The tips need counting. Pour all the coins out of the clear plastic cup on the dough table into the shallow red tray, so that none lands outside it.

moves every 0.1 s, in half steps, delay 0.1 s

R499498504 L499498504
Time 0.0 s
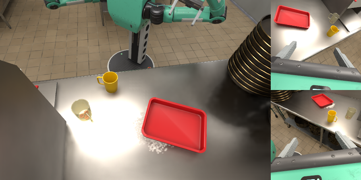C556 R436598466563551441438488423110e359642538 L566599420457561433411484542110e649627492

L499498503
L499498496501500502500
L500502487501498504500e497506484
L498506475504498505500e495510472
L497508465505498509500e493514465
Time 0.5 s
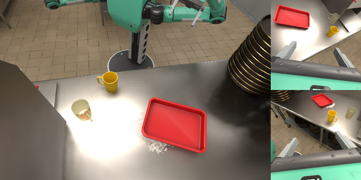C556 R436598466563551441438488423110e359642538 L566599418457561433411482541110e649628489

L495512453507496510500e491522452
L490516444508494512500e486522444
L485522433511494513500e481524435
L478528425513494515500e474526424
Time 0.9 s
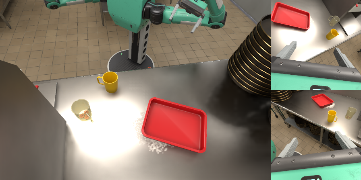C556 R436598466563551441438488423110e359642538 L565602409454561435411474538110e647631482

L469536417515494514500e467528418
L460544410516492512500e462528414
L449548407516492510500e452526410
L436554407517492507500e443524407
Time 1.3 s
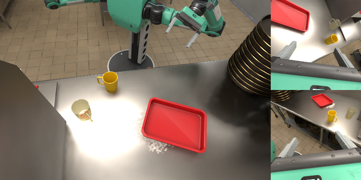C556 R436598466563551441438488423110e359642538 L559610391451563440413461531110e641637466

L424562407516490505500e431524404
L412564409515490501500
L398568413514490498500
L388570419515490493500
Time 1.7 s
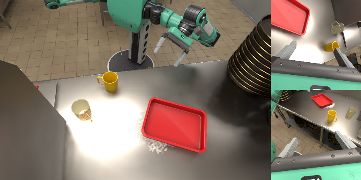C556 R436598466563551441438488423110e359642538 L541624369452569446413455519110e622644441

L380568427512490492500
L375566437507490489500e404482430
L371562447503490484500
L376550456498488482500
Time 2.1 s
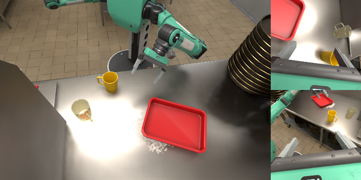C556 R435598466563551441438488423110e359642538 L517640353461577449409460509110e600644425

L373550465496490480500
R498500501 L379542470491490480500
L386532478487490479500
Re498504501 L392522484483492480500e412414482
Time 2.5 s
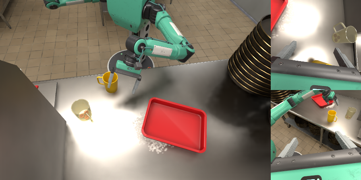C556 R435598466563551441438488423110e359642538 L494649346474580445404472503110e581645417

L401512488481492481500e417404489
L412500488477492482500e407424492
L412496495477494482500e402460496
L425492497479494486500e414472500
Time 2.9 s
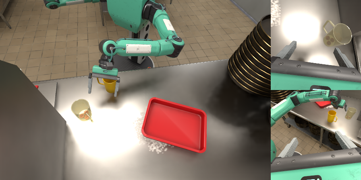C556 R435598467563551441438488423110e359641538 L473653343489575435401486500110e562632414

L436486497479496488500e423476504
L446484501480496490500e430478506
L453482503482498491500e439482507
L461484504483498493500e447486506
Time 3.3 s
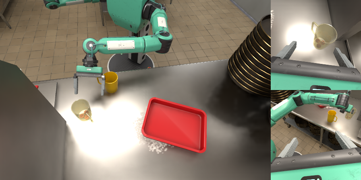C556 R435598466563551441438488423110e359641538 L459651342498565424400495498110e546626414

L472486503486498494500e460490507
R503498501 L482488504491500497500e470494503
L490492503e482498502
hold
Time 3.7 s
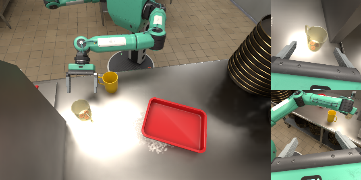C556 R435598466563551441438488423110e359642538 L452648342502557418400500497110e539623416

L501498502500500500500
hold
hold
hold
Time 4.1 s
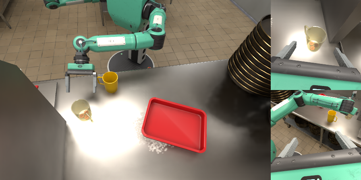C556 R435598466563551441438488423110e359641538 L451648342502557418400500497110e538623416

hold
L503496503
hold
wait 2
L502512480
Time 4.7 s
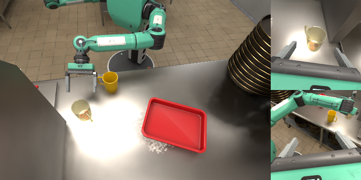C556 R435598466563551441438488423110e359641538 L452648342502557418400500497110e538623416

L505530458
L505546437
L504550429498500501500
L504544436
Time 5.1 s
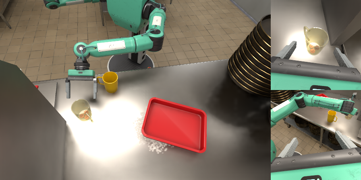C556 R435598466563551441438488423110e359641538 L452653334502557418400500497110e536626416

L505532450
L502520468
L502514480
L501506491
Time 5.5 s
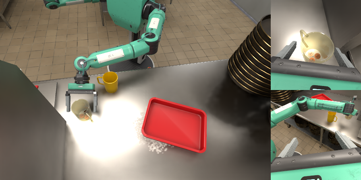C556 R435598466563551441438488423110e359641538 L453662322502557418400500497110e531632416

hold
hold
L501496504500500500496
hold
